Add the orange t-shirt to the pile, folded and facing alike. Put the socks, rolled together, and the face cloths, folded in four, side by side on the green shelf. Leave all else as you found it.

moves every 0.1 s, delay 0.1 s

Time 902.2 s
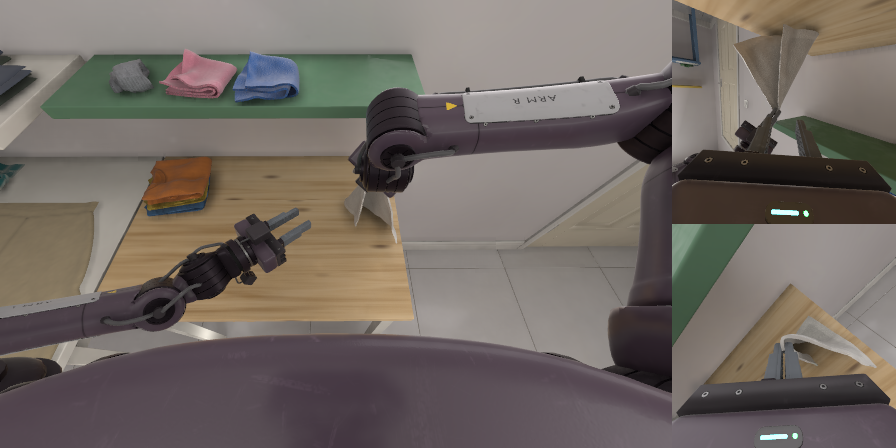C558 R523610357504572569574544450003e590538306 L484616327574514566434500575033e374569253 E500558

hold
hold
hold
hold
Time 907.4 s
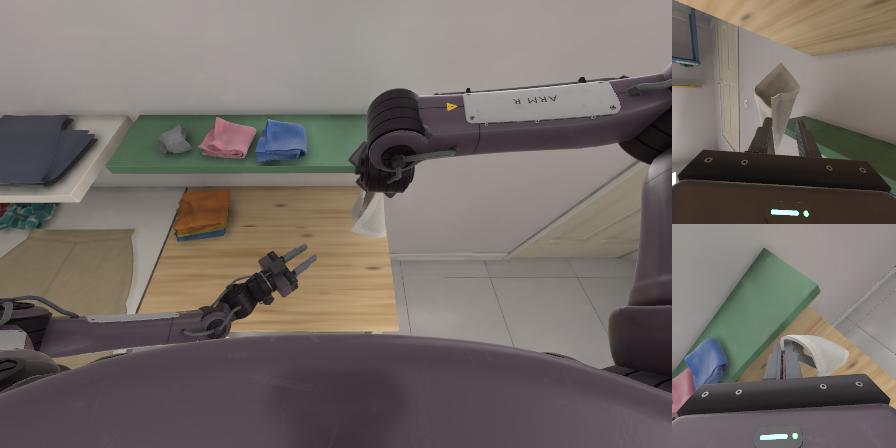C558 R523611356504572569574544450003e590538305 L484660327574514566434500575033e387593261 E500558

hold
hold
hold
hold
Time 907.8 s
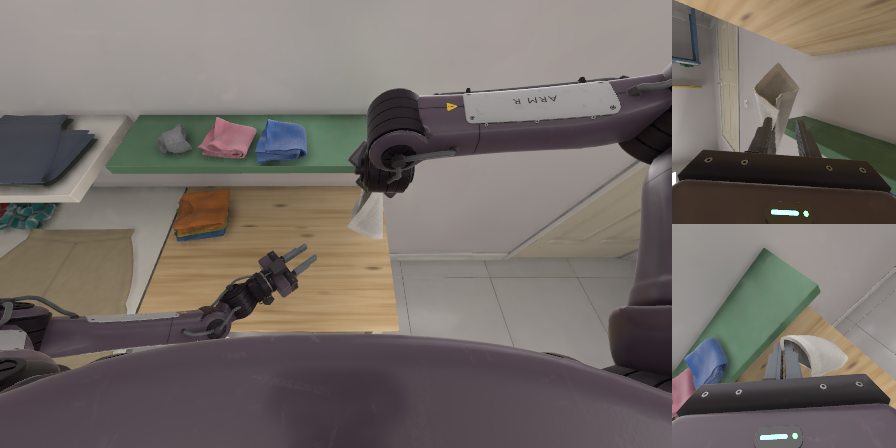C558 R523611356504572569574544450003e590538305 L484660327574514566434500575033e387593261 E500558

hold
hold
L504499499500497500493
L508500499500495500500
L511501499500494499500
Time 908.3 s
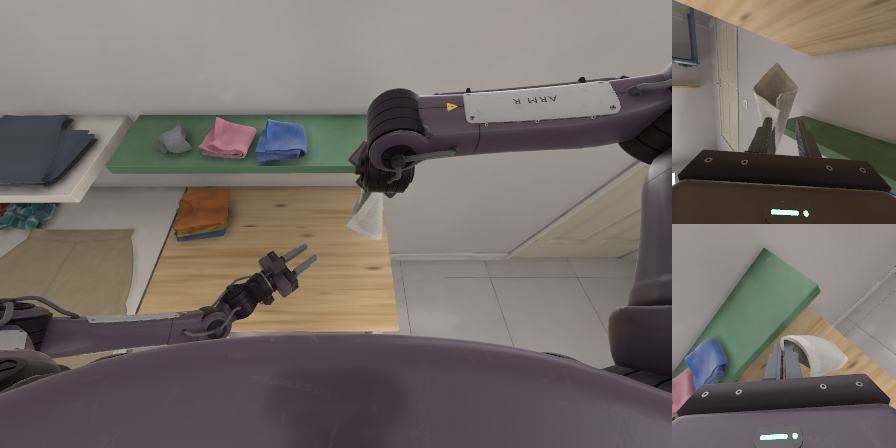C558 R523611356504572569574544449003e590538305 L485660327573514567432500574033e388594261 E500558

L512501500501492500500
L512501499501491500500
L513501500500490500500
L514502500500490500500
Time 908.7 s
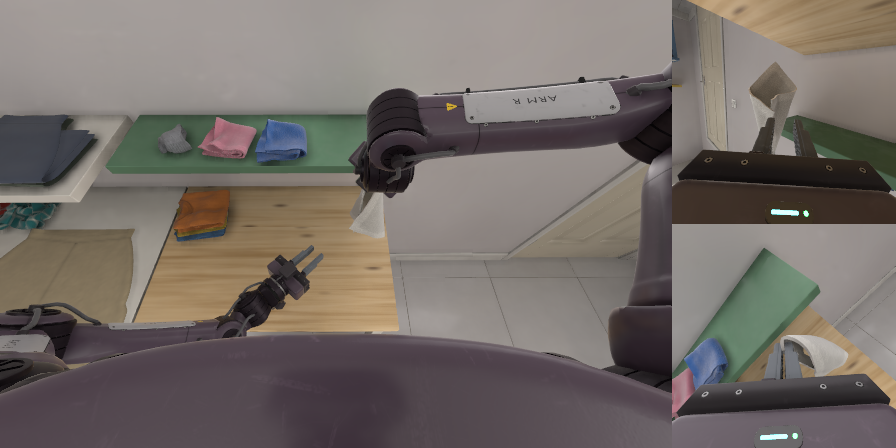C558 R523611356504572569574544449003e590538305 L490660327565513575425500566026e392600260 E500558

L515502500501489500500
L515502502501488499500
L516502502500488499500
L516502503500488500500
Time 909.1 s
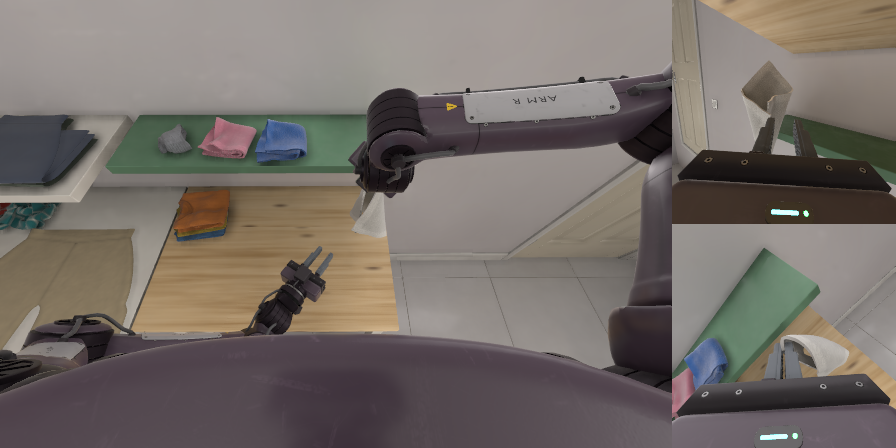C558 R523611356504572569574544449003e590538305 L496662328552512585415500552026e401610258 E500558

L516503503501488500500
L515503504501488500500
L515503505501488500500e536517497
L515503506500489500500e537515499
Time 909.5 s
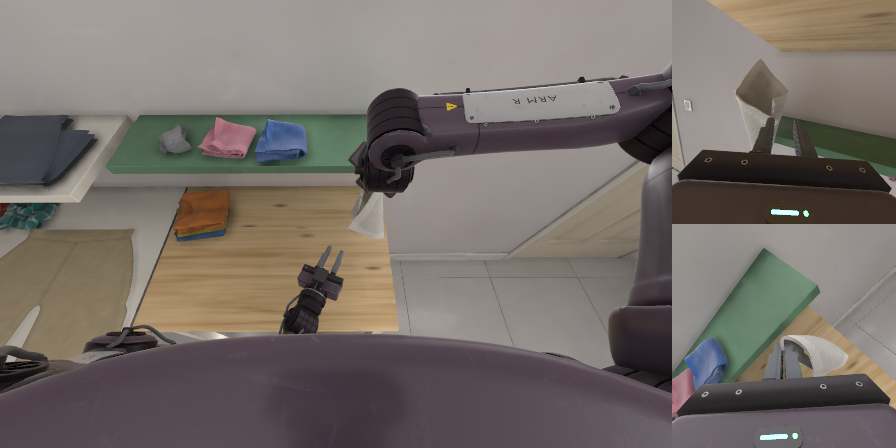C558 R523611356504572569574544449003e590538305 L503663330536511593407500536026e415619255 E500558

L514503509500489500500
L513504517500491500500
L512504525500493500500
L510502528500494500500
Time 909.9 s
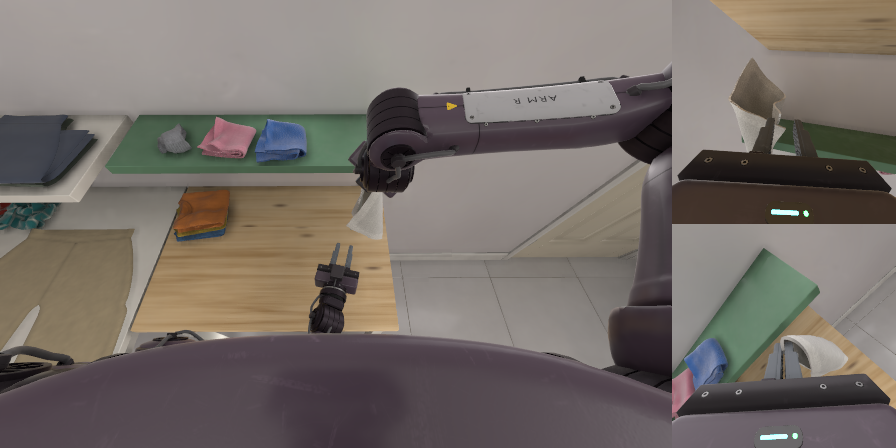C558 R523610357504572569574544449003e589538306 L509665335520511597402500521026e431624255 E500558

L508500526500496500500
L505499523
L502497520
L502495516e504496513
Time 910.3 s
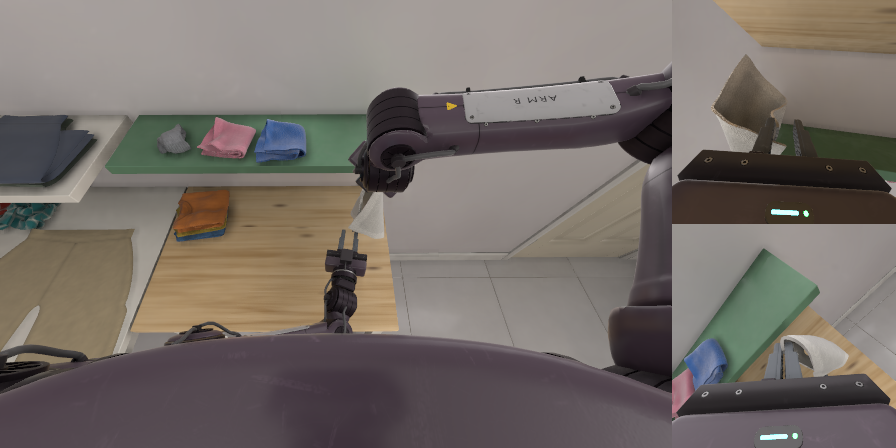C558 R523610356504572569574544449003e589538305 L512666347514511598401500514026e440624258 E500558

L501494513
L500495507
hold
hold
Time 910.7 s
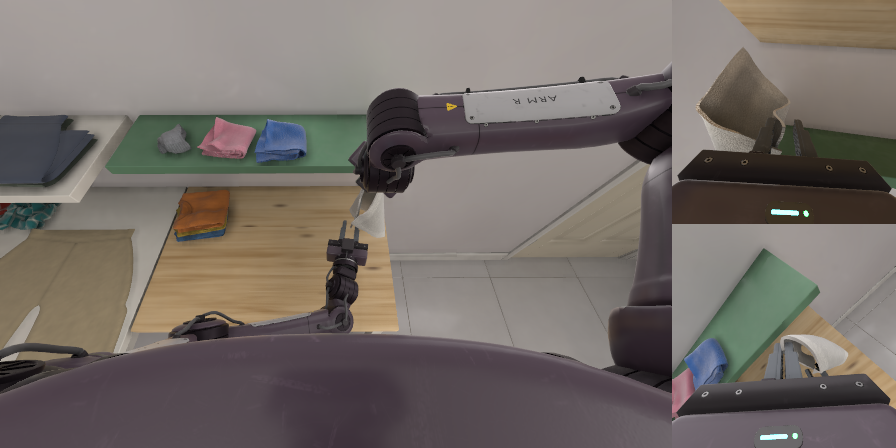C558 R523611356504572569574544449003e589538305 L513664353514511598401500515026e442623262 E500558

hold
hold
hold
hold
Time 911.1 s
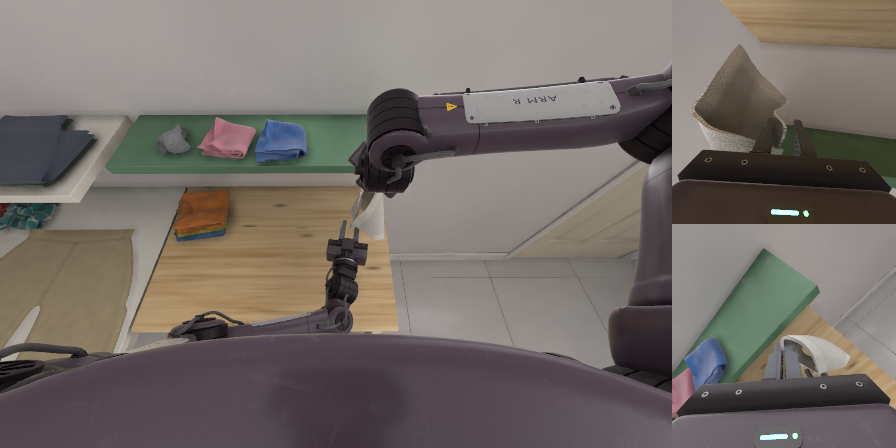C558 R523611356504572569574544449003e589538305 L513664353514511598401500515026e441623262 E500558

L498499499
hold
hold
hold
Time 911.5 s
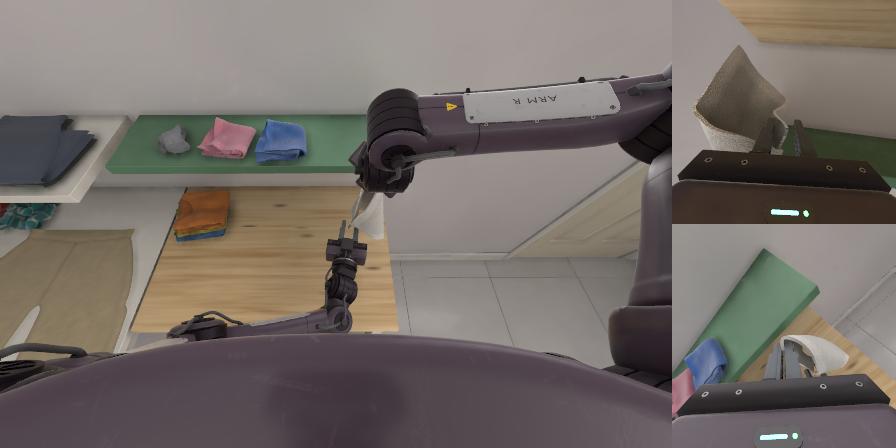C558 R523611356504572569574544449003e589538305 L513664353514511598401500515026e441623262 E500558

hold
hold
hold
hold
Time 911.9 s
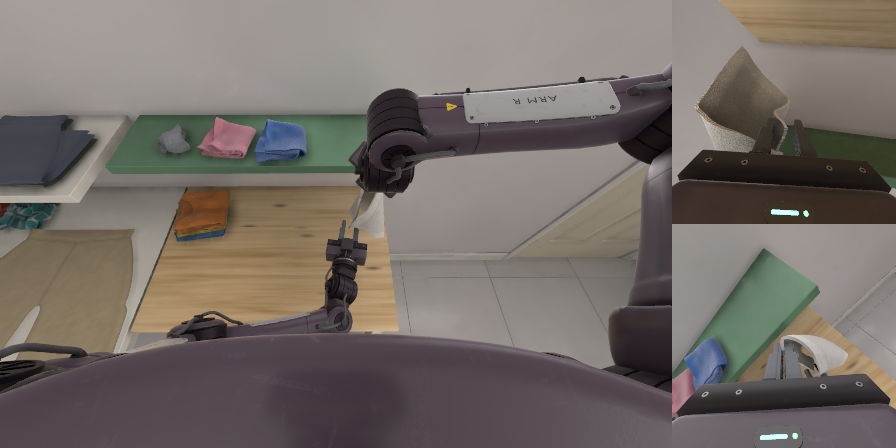C558 R523611356504572569574544449003e589538305 L513664353514511598401500515026e441623262 E500558

hold
hold
hold
hold
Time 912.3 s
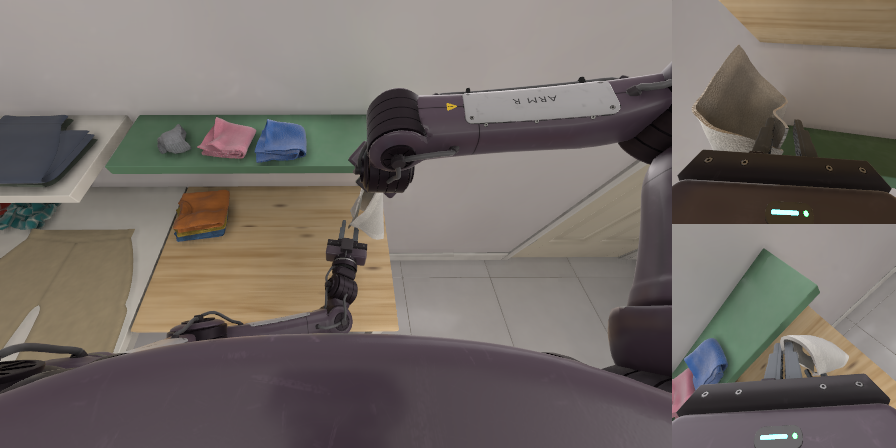C558 R523611356504572569574544449003e589538305 L513664353514511598401500515026e441623262 E500558

hold
L500500501500500500474
L500500502
hold
L499499500
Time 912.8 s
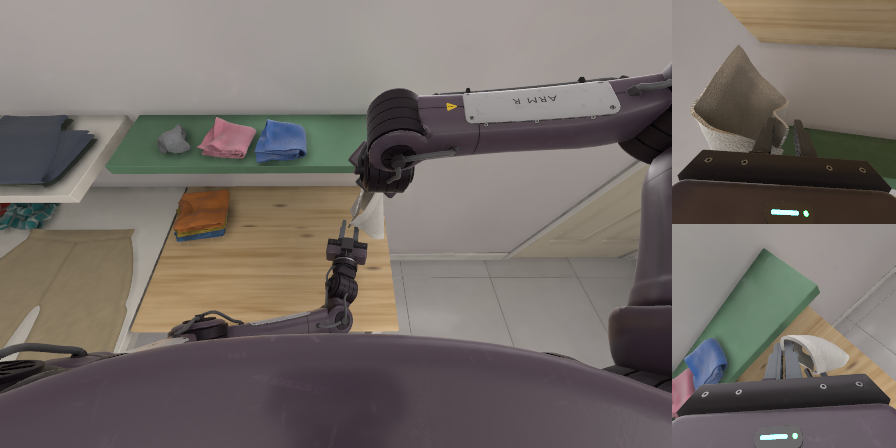C558 R523611356504572569574544449003e589538305 L513664354515511598401500515024e441623262 E500558

hold
hold
hold
hold
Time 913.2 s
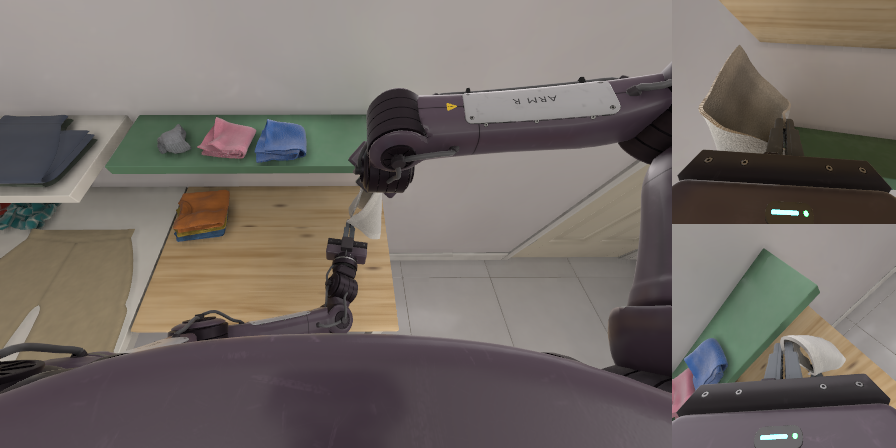C558 R523611356504572569574544449003e589538305 L513664354514511598401500515003e441623262 E500558

hold
hold
hold
hold
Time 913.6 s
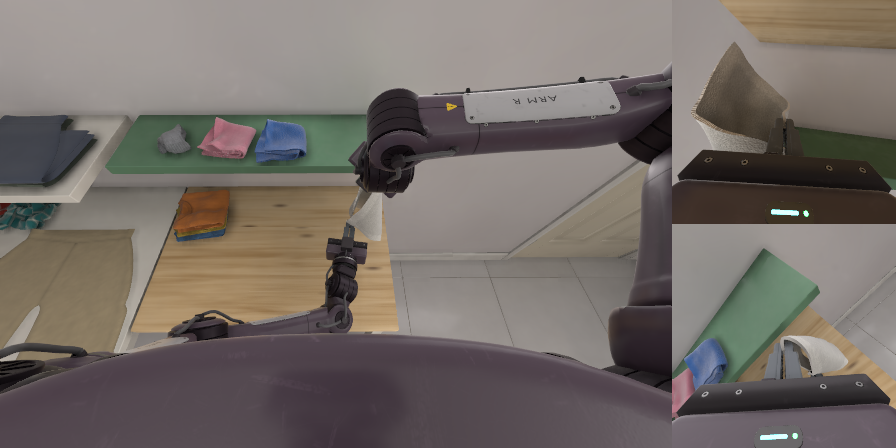C558 R523611356504572569574544449003e589538305 L513664354514511598401500515003e441623262 E500558

hold
hold
hold
hold
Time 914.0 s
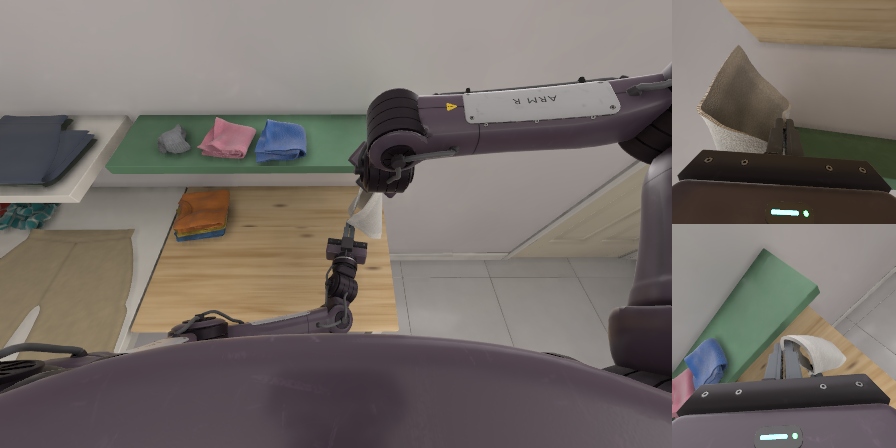C558 R523611356504572569574544449003e589538305 L513664354514511598401500515003e441623262 E500558

hold
hold
hold
hold
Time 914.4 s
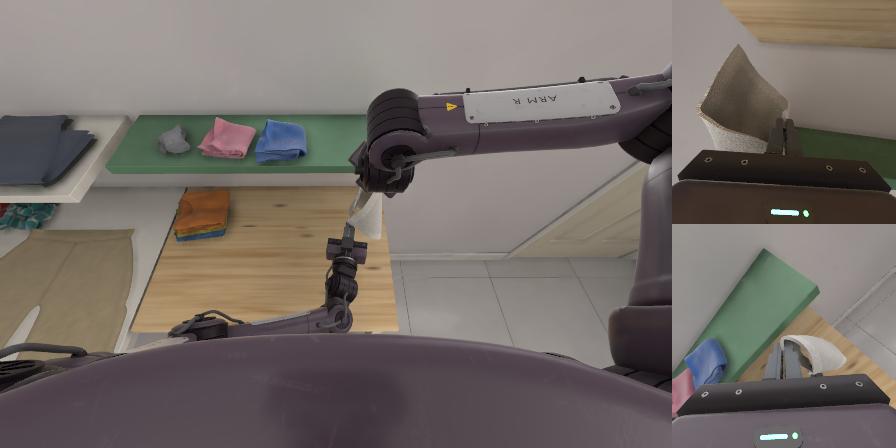C558 R523611356504572569574544449003e589538305 L513664354514511598401500515003e441623262 E500558

hold
hold
hold
R500499498501500502500e503498498 L496498499500501502500
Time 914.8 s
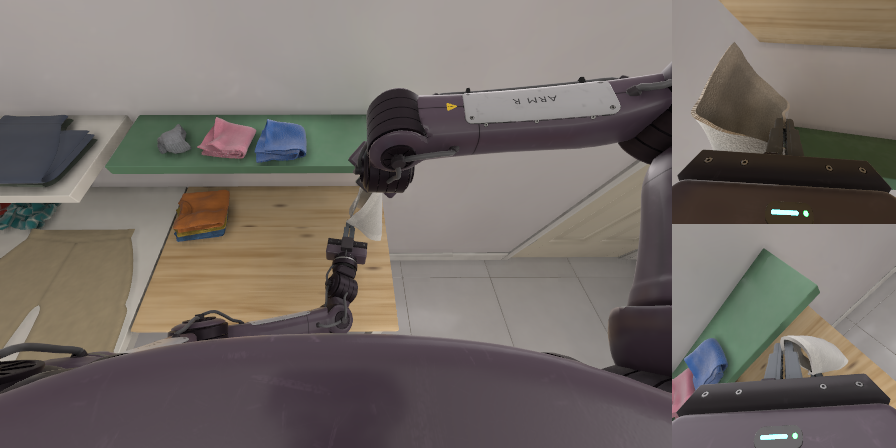C558 R523611356504572569574544449003e589538305 L513664354514511598401500515003e441623262 E500558

R501498498501500504500e508496495 L493497498500502504500
R502498498500500504500 L491495497501503506500
R503498498500500505500 L491495497501503507500
R503499497500500506500 L490494498500504507500
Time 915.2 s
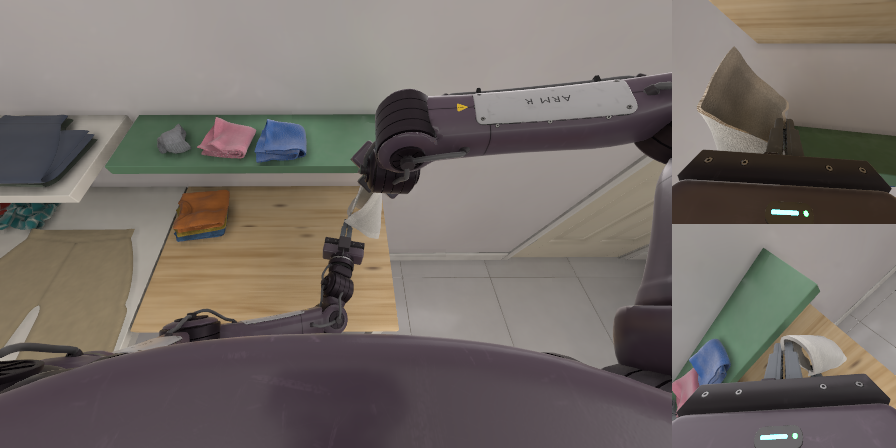C558 R524610356501572570572548450003e592537304 L511663354516511598402494517003e437623263 E500558

R504499497500501506500 L490493498500504508500
R504498498500501506500 L489492497500504509500
R504498498500500506500 L488491497501504509500
R504498497500500507500 L488490497501505509500
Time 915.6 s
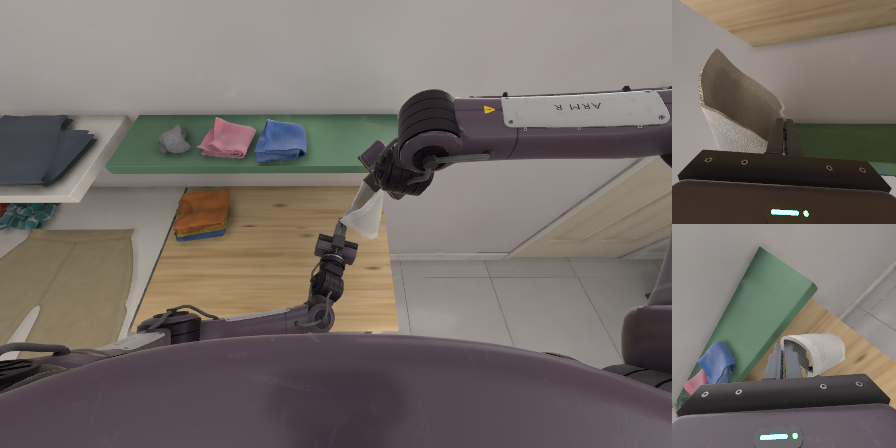C558 R525610356495572570567554449003e599539300 L506660353520514597404482523003e428621264 E500558

R505498497500500508500 L489489497500505510500
R506498497500500508500 L489488498500505511500
R507498498500501508500 L489487498501506511500e477486509
R507498498500501508500 L489485498501506512500e477484510
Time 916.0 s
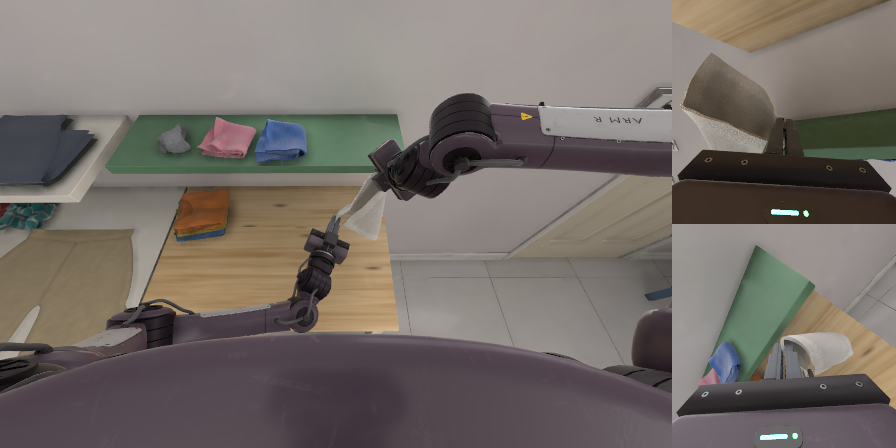C558 R528609355487571569560561449003e609542293 L501656352525517595410468529003e418616266 E500558

R507498498500500508500 L489484498500506512500
R508498497500500508500 L490482498500506512500
R510498496500501508500 L490480498501506513500
R511497497501501509500 L490478498500506514500
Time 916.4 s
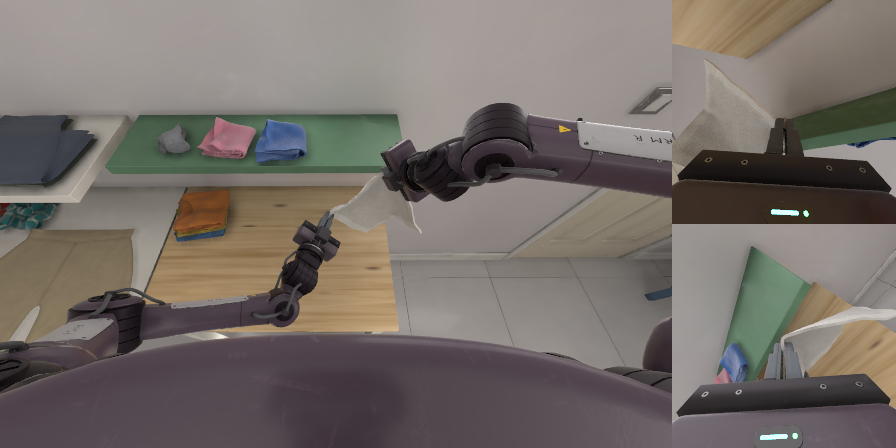C558 R532609355479569569552568448003e617545284 L497649352530522593420452537003e407609269 E500558

R510497497501500509500 L490475498500506514500
R510498497500500509500 L491473498501507513500
R510497497500500509500 L492473499501507513500
R508496498500501508500 L493472499500507514500
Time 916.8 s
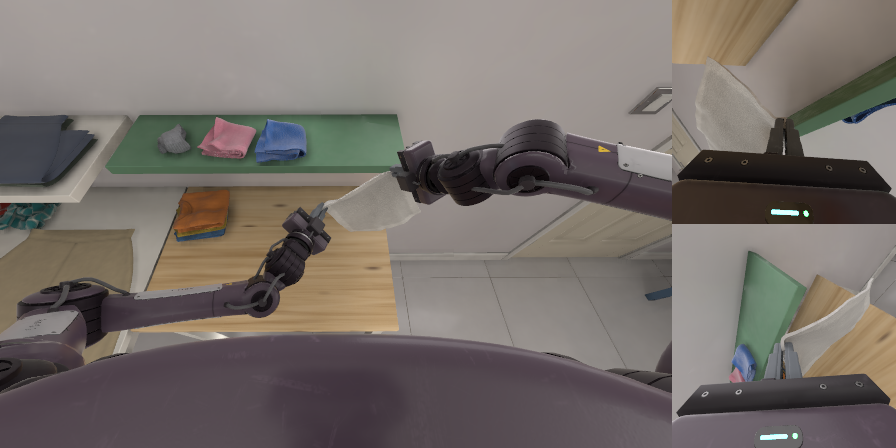C558 R536608354471565570542574448003e624549273 L493639352534528590436437544003e397601271 E500558

R507496499500501508500 L495471499500506513500e484475507
R505493499500501509500 L495469500500506512500
R505491499500501508500 L496468500500506511500
R504487499501500508500 L497466500500505511500
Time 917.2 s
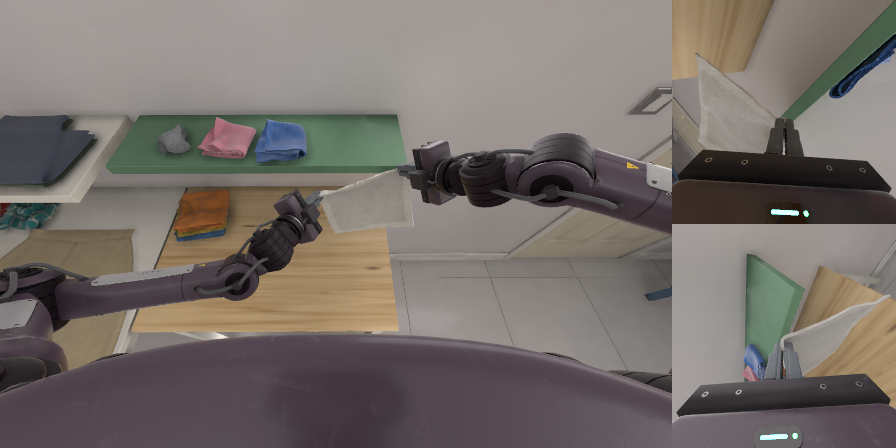C558 R540607354464561570531579447003e629551264 L490626352536535587454426549003e390590273 E500558

R504485499501500508500 L497464501500505511500
R504483499500501508500 L498463502500506511500
R503481500500501508500 L498463502500506511500
R502480500500500507500 L498464502500505510500
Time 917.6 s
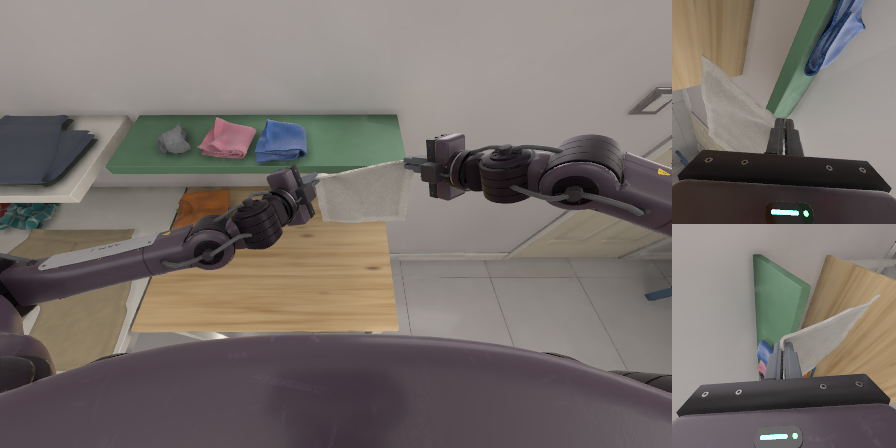C558 R542601354457556571521583447003e631551257 L489610353537540584471419552003e385581274 E500558

R501480501500500507500 L498466502500504510500
R500480501500501506500 L499468503500503508500e509488522
R501478502500501504500 L499469503500502505500
R500477502500500503500 L498469504500502504500
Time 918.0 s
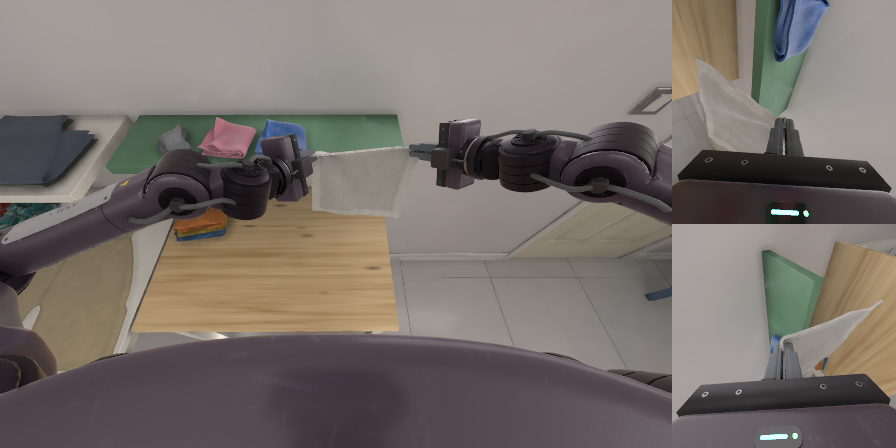C558 R542592355452551571511584447003e631551254 L489595355536545582485416552003e387575280 E500558

R500475503501500503500 L498470504499502504500
R500474503500500503500 L499470504499501504500
R500474504500501503500 L499471504500501504500
R500474505500501503500 L499472504500501503500
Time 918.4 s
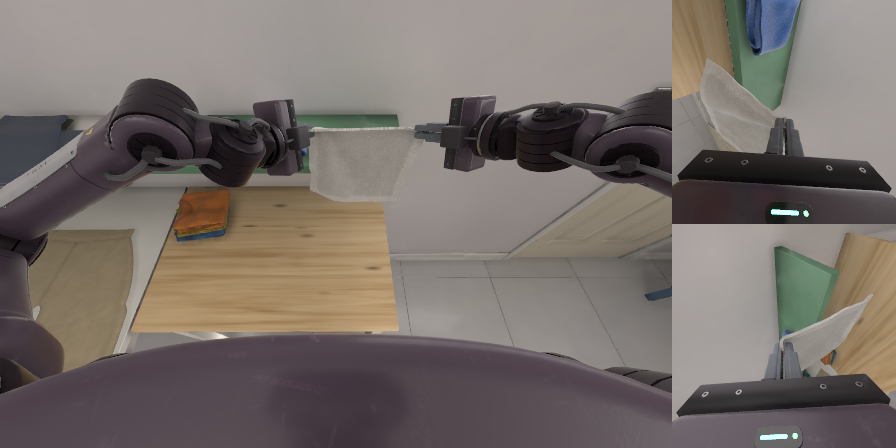C558 R543581356449549571507585447003e631550253 L489581357536547581491416553003e392570289 E500558

R500474505500500503500 L499473504500501503500
R500474505501500503500 L499475504500501503500e505479511
R499475504500500502500e498492507 L499476505500501502500e502472506
R499476504500500502500 L498478504500501502500e500473503
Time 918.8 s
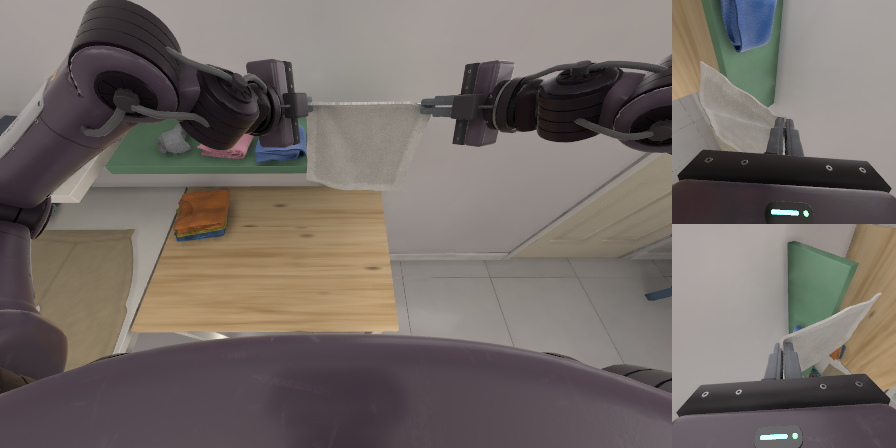C558 R543570359447546571503585447003e631548255 L489569360535548580496415553003e396562295 E500558

R500477504500501502500 L498480503500501502500e501477502
R499480503500501502500 L499482503500501502500e500479501
R499482503 L499484503500501502500e501480500
R499490501 L499490501e501489500
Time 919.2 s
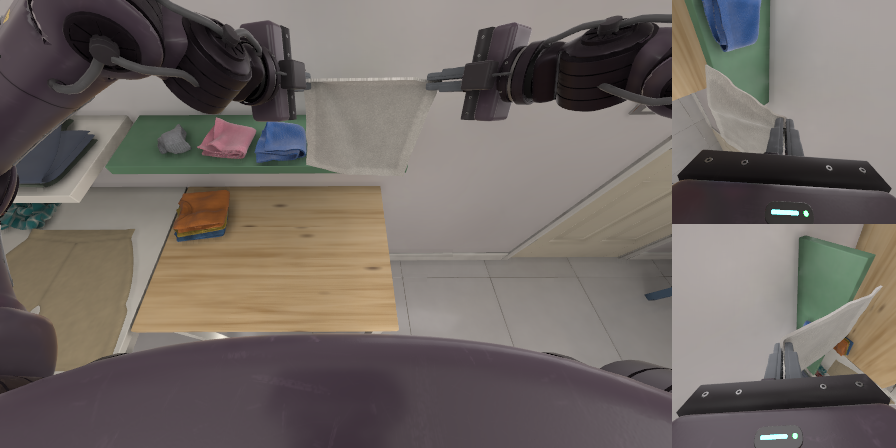C558 R543561362446545572500585447003e630545257 L489561362535549580499415553003e396551296 E500558

R500496499 Le500497500
hold
hold
hold
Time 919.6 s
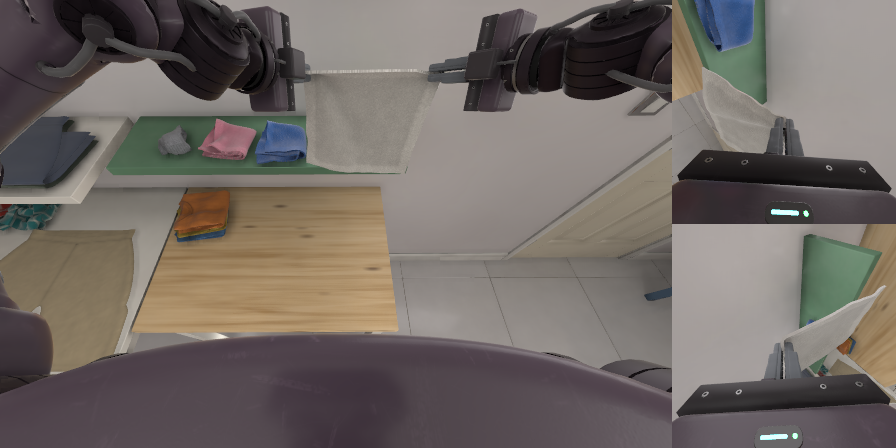C558 R543559362446544572500585447003e630545258 L489559363535550580500415553003e396548295 E500558

L498498498
hold
hold
hold
